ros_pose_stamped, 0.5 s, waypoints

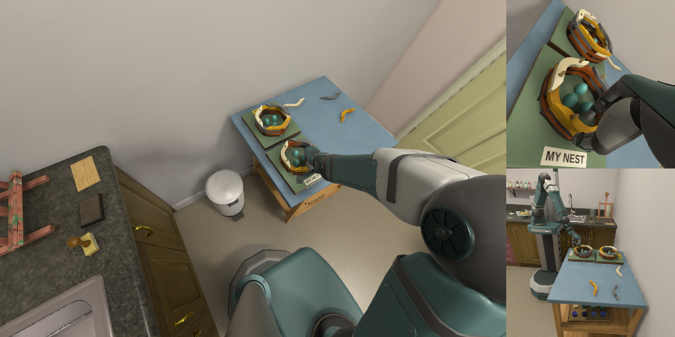R 320 432 84, 13 -5 -99, 37 93 0, 14, tips 15 26 125, 15 67 126, 6 43 74. Base. Head 62 63. Camera -30 229 740, 21 40 -89, 88 -47 0
pose: {position: {x: 0.3202, y: 0.4319, z: 0.0844}, orientation: {x: 0.186, y: 0.980, z: -0.013, w: 0.068}}
gripper: {position: 0.0145}
thumb: {thumb_x: 0.0149, thumb_y: 0.0260, thumb_z: 0.1246}
index: {index_x: 0.0150, index_y: 0.0675, index_z: 0.1256}
middle: {middle_x: 0.0060, middle_y: 0.0434, middle_z: 0.0739}
base: {forward: 0.0000, left: 0.0000, turn_left: 0.000}
head: {pan: 1.083, tilt: 1.100}

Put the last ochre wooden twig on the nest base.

pose: {position: {x: 0.3422, y: 0.4915, z: 0.1238}, orientation: {x: 0.143, y: 0.985, z: -0.014, w: 0.092}}
thumb: {thumb_x: 0.0150, thumb_y: 0.0258, thumb_z: 0.1247}
index: {index_x: 0.0148, index_y: 0.0678, index_z: 0.1256}
middle: {middle_x: 0.0058, middle_y: 0.0435, middle_z: 0.0738}
